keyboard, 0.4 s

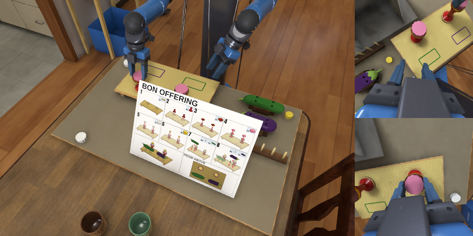R -189 736 789, -7 98 -16, -90 0 43, 49. L 121 691 748, -48 86 -17, -34 0 94, 46. Base. Camera 1595, -3 80 60, 100 3 0

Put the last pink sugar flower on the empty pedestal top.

R> z17
